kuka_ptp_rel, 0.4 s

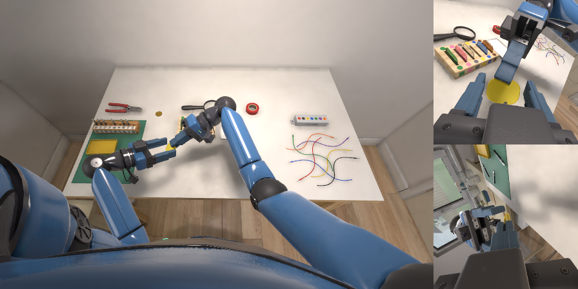R joints -30 33 67 63 -97 16, 450 221 922, -48 75 -46, 12 -46 -88, 2. L joints 41 -11 120 72 -97 -59, 429 239 925, 61 -72 -33, -70 -68 22, 64. Torso joints 627. Camera 98 11 1538, 52 8 -85, 16 -99 0

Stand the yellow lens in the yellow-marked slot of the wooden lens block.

R: PTP_REL {A1 0.66, A2 0.69, A3 -0.40, A4 0.12, A5 -0.71, A6 -0.02}
R: GRIP(0.0)
L: PTP_REL {A1 0.97, A2 0.01, A3 0.13, A4 0.30, A5 -0.92, A6 -0.14}
L: GRIP(65.2)
